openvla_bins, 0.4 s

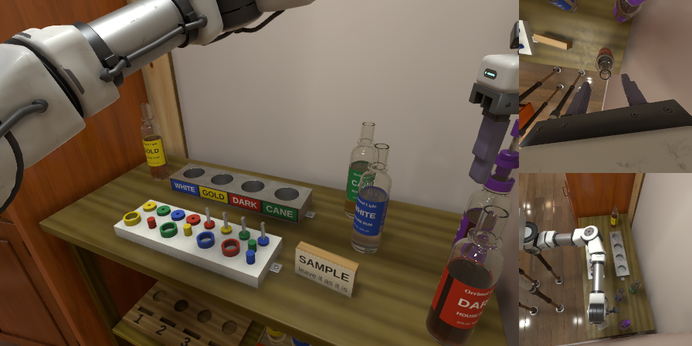R 282 -3 335, 4 87 49, 100 0 -8, 56. Base. Camera 457, -4 -88 -48

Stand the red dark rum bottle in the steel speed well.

129 158 143 126 127 127 129 128 128 128
